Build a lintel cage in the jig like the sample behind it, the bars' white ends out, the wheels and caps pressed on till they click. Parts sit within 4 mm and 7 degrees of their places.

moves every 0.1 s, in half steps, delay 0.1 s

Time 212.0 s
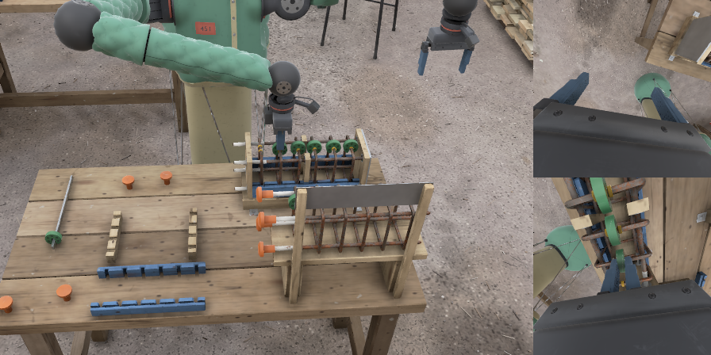C543 R510743549500600500507500400012e388656556 L623707590500600500401500487110e647665714

hold
R498496502
hold
R498494500
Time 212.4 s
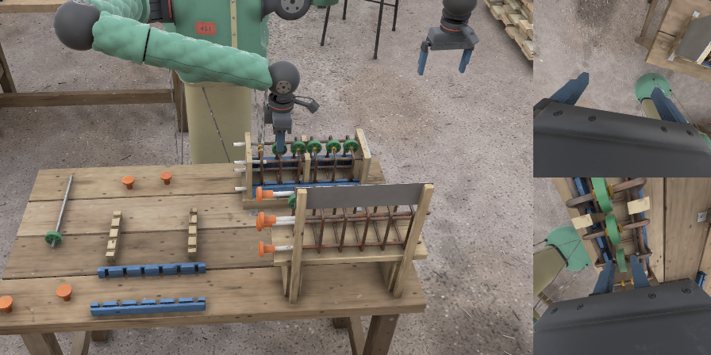C543 R510743549500600500507500400029e387656556 L623707590500600500401500487110e647665714

R496482500
R486468500500500498500
R462460499
R436462497
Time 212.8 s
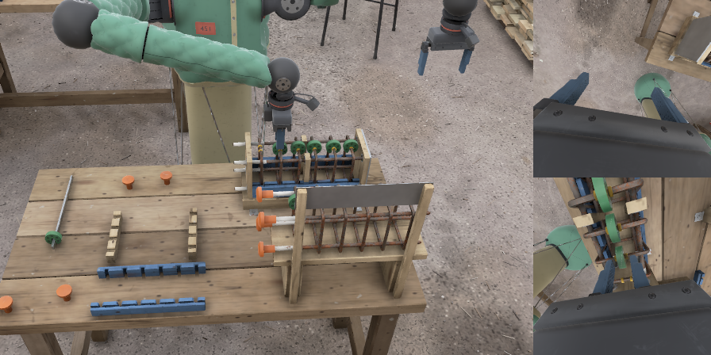C543 R509740549500600500507500400029e386654556 L623707590500600500401500487110e647665714

R416470496
R404480494e422498516
R398488492e418502520
R394494488500500502504e412512520
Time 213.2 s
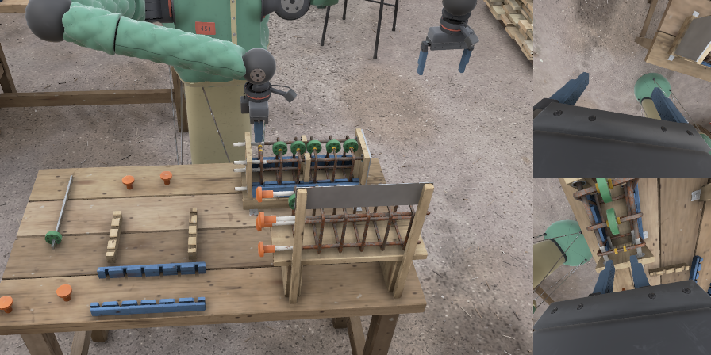C543 R493734548501600500507500400029e369652560 L623707590500600500401500487110e647665714

R394502484e412516522
R392506480e412516526
R391508474e413522528
R395512470e419526528
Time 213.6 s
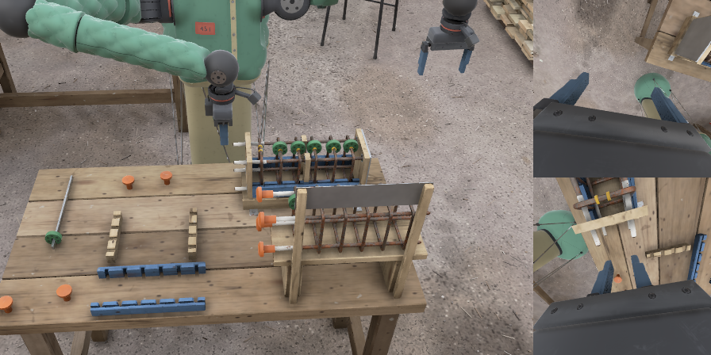C543 R470734544500600500507500400033e347654566 L623707590500600500401500487110e647666714

R399516466e428530525
R399518460e431532527
R403522458500500500500e439532527
R405522458e443532527
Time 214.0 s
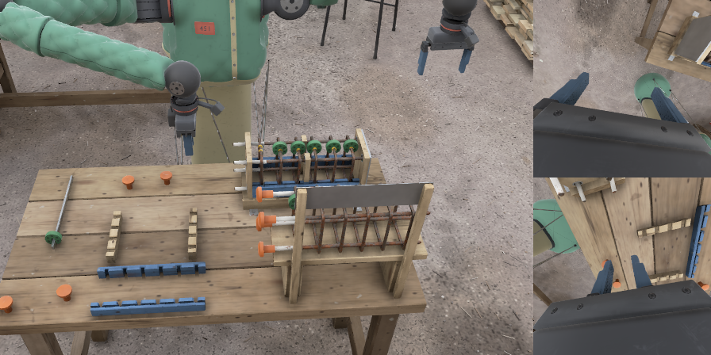C543 R447738536500600500507500400033e328660574 L623707590500600500401500487110e647666714

R403522458e447532527
R403522456e451530527
R405522456e456530525
R403524456e458532525
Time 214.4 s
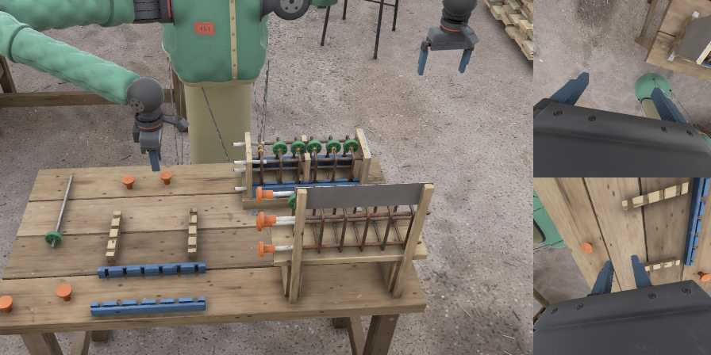C543 R426743526501600500507500400033e314666582 L623707590500600500401500487110e647666714

R403524456e462528525
R403524456e468524523
R405522456500498500500
R403522456
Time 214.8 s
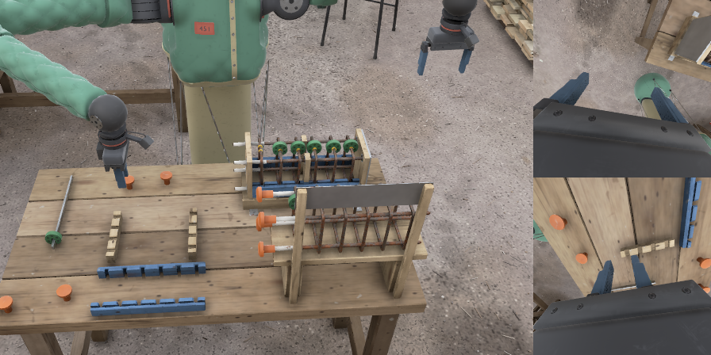C543 R405749516500600500507500400033e304672589 L623707590500600500401500487110e647666714

R403524456
R405526456e484520512
R409526458e488514510
R411528462e488520508
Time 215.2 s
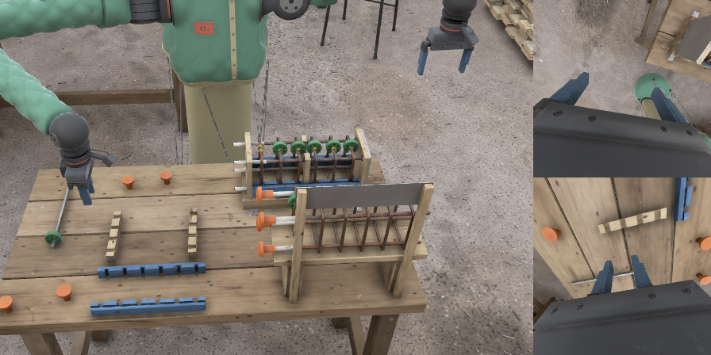C543 R384755506501600501508501400033e297678595 L623707590500600500401500487110e647666714

R419534472e490520506
R432538477
R444538485
R458532491
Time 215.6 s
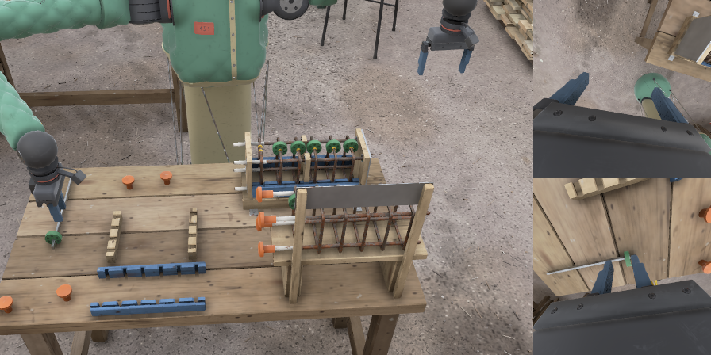C543 R367763498501600501508501400033e293682598 L623707590500600500401500487110e647666714

R472522497
R484514500
R492506500
hold
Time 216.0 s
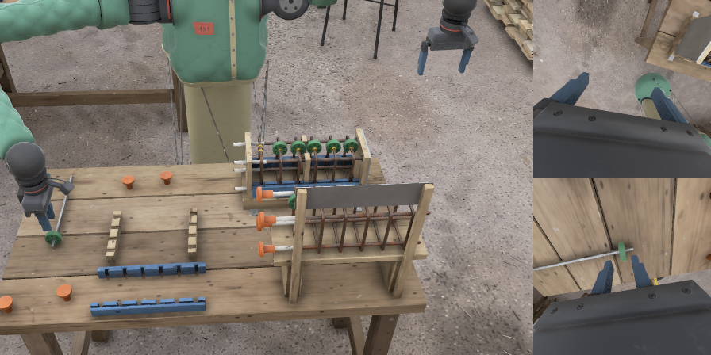C543 R360769497500600501508501400033e291685600 L623707590500600500401500487110e647666714

R498498502
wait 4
R500498502
R502498502
hold
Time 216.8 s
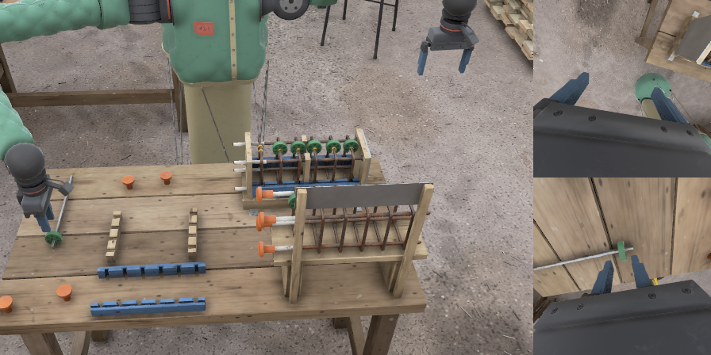C543 R360769497500600500508500400033e291685600 L623707590500600500401500487110e647666714

hold
hold
R498510502
R498524502
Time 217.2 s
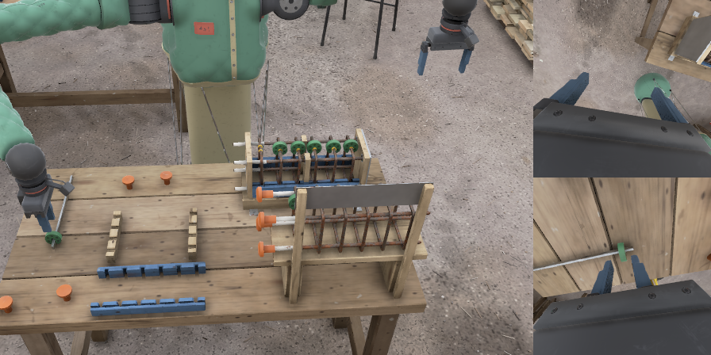C543 R360770497500600500508500400033e292685600 L623707590500600500401500487110e647666714

R498534500
R498538500
R498532502498502500500
R498520502
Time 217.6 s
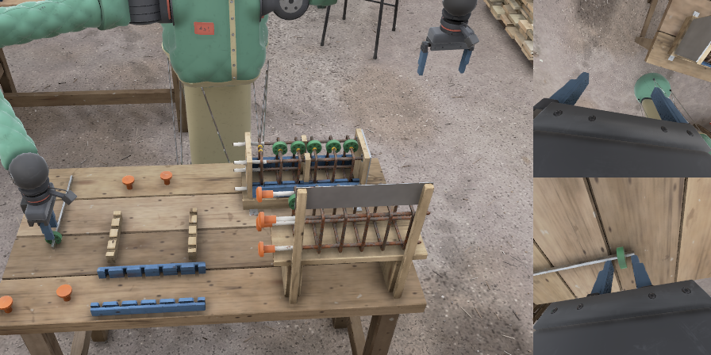C543 R360778496500600500508500400033e292687598 L623707590500600500401500487110e647666714

R498510502
R498504502
hold
hold
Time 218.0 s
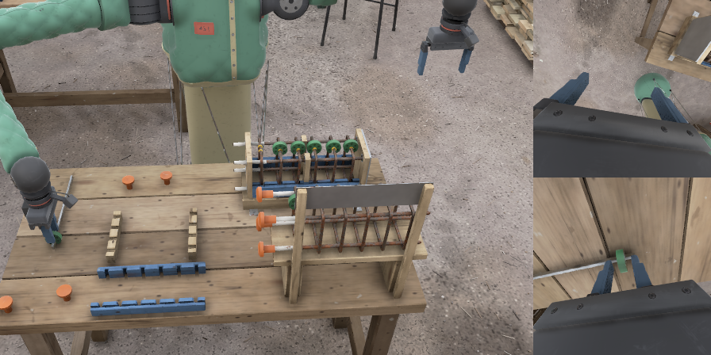C543 R360780497500600500507500400033e292689598 L623707590500600500401500487110e647666714

R498498502500500500468
Re512496486
hold
hold
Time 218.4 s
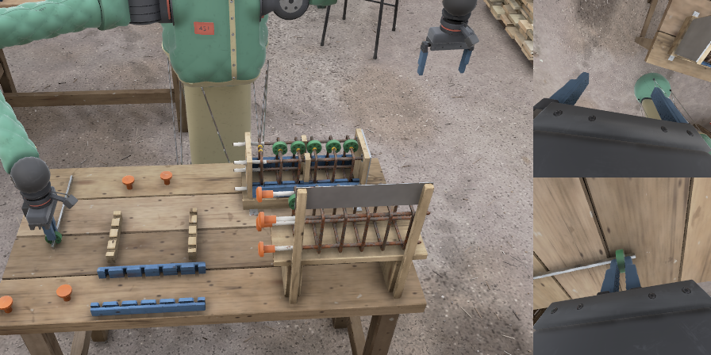C543 R360780497500600500507500400012e292688598 L623707590500600500401500487110e647666714

R500496502
R500482502
R502464502
R512450508
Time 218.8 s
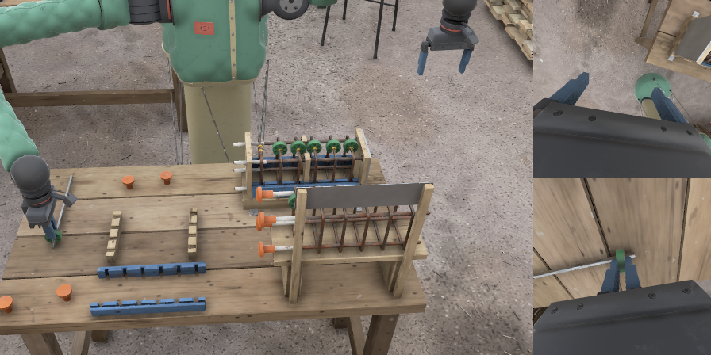C543 R360778497500600500507500400012e292688598 L623707590500600500401500487110e647666714

R528440515
R551440525e516474486
R569448531
R583454534
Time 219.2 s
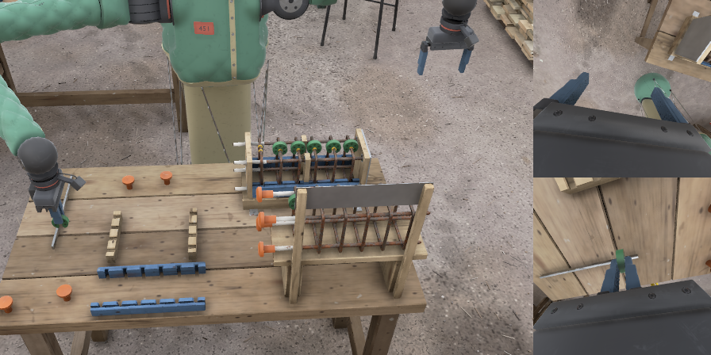C543 R369766500500600500507500400012e292683599 L623707590500600500401500487110e647666714

R589460540
R593462542e533478467
R595464542e539474463
R595464542e543474461
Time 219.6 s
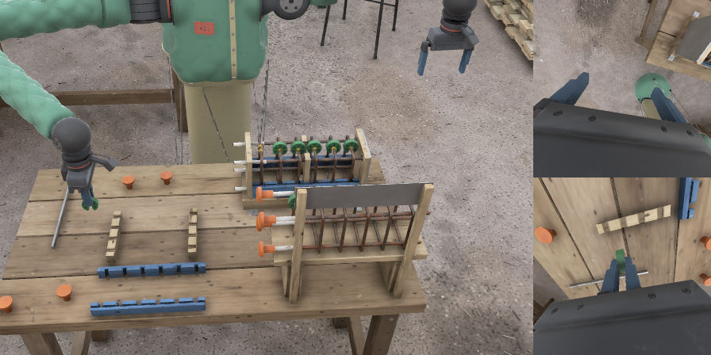C543 R389758509500600500507500400012e297678595 L623707590500600500401500487110e647666714

R593464542e545476461
R593464542e549476459
R593466542e551476459
R593464542e557474457
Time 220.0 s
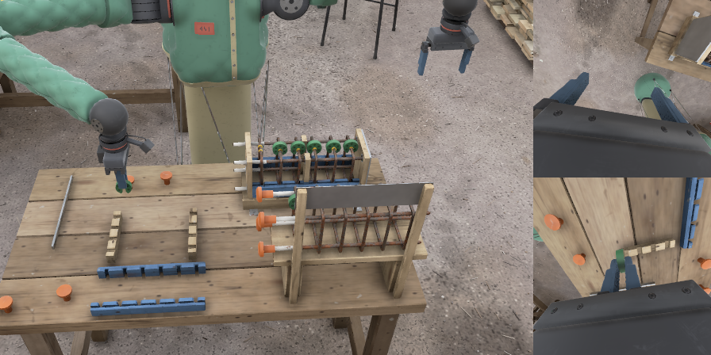C543 R410750518500600500507500400012e305672588 L623707590500600500401500487110e647666714

R595464544e561472457
R595462544
R593464542
R593464542
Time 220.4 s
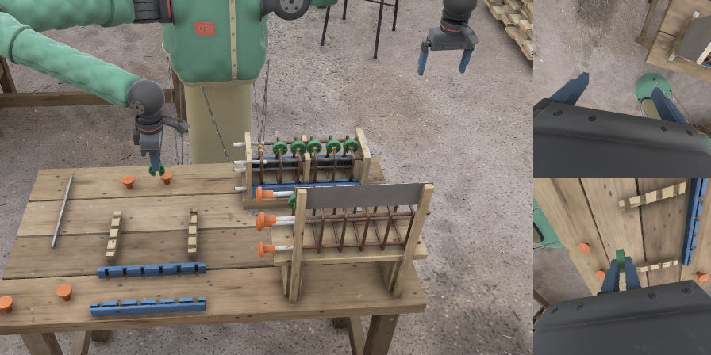C543 R431743527500600500507500400012e316665580 L623707590500600500401500487110e647666714

R595466542e577470458
R595466542e583468460
R595466542e585472462
R597470538e587478462
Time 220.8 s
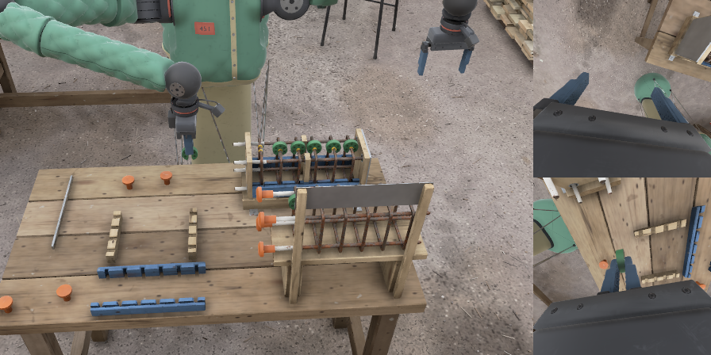C543 R453736536500600500507500400012e331658573 L623708590500600500401500487110e647666714

R599474536e595480462
R599482534e597484464
R603486532e603488464
R597492526e601494468
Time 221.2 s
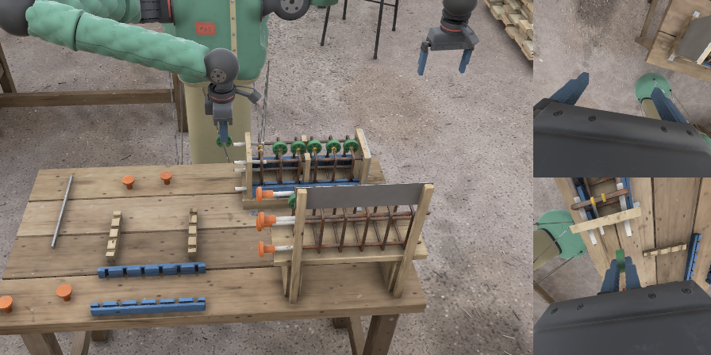C543 R475731543500600500507500400012e350653566 L623707590500600500401500487110e647666714

R590498524e597498472
R570506519
R550512513
R528514507
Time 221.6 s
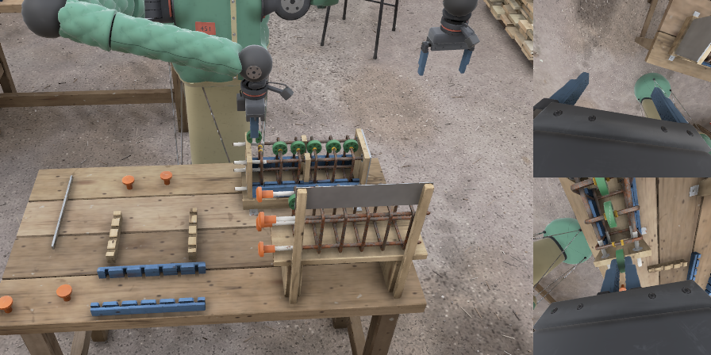C543 R494732547500600500507500400012e369651561 L623708590500600500401500487110e647665714

R514512506
R504510504
R500506502
hold
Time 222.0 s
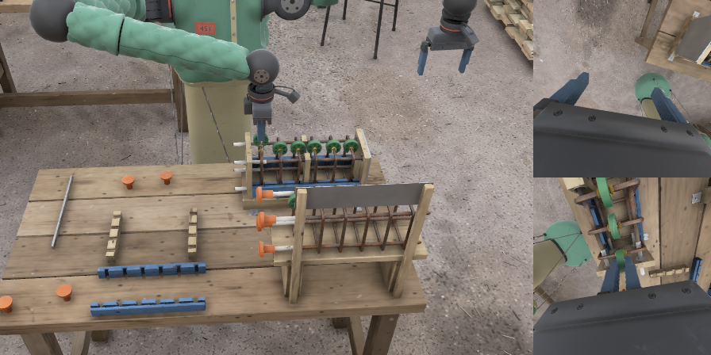C543 R497735548500600500507500400012e373652559 L623707590500600500401500487110e647665714

R498498502
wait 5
R496498502
hold
hold
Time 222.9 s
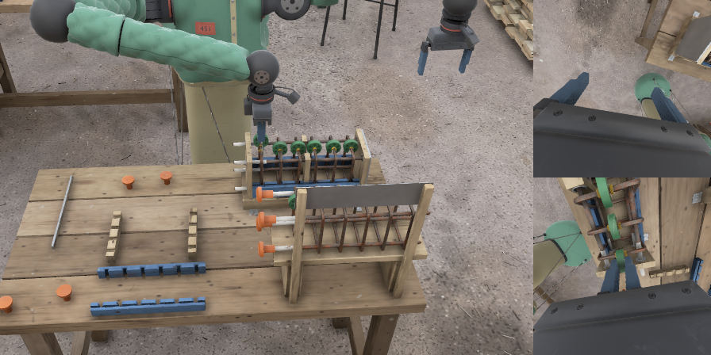C543 R497736548500600500507500400012e374652559 L623707590500600500401500487110e647665714

hold
R496504504
R496512504
R496518504500498500500
R496520504
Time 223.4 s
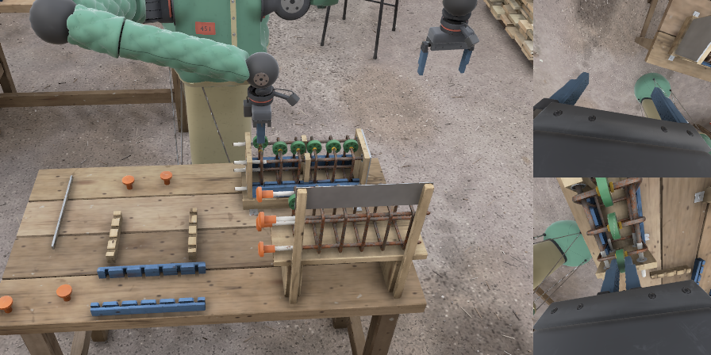C543 R497738548500600500507500400012e373653558 L623707590500600500401500487110e647665714

R498516502
R498510502
R498504502
R496500502
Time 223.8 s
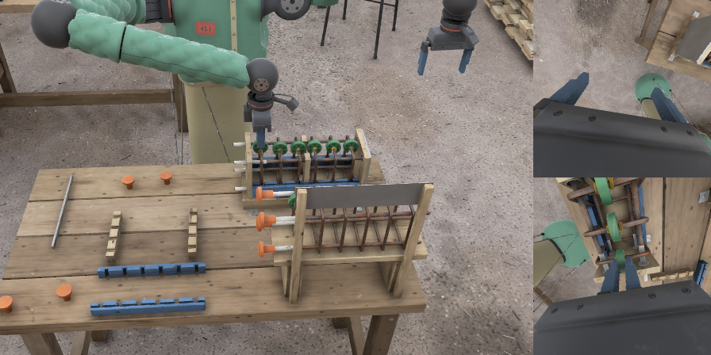C543 R497741549500600500508500400012e374655558 L623707590500600500401500487110e647665714

hold
R498498502
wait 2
R498504502
R498510502
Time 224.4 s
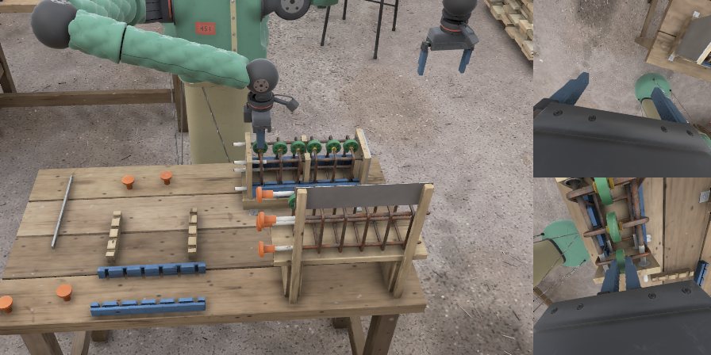C543 R497742549500600500508500400012e374656557 L623707590500600500401500487110e647665714

R498514502
R498518502e518510494
R496520502
R496522502
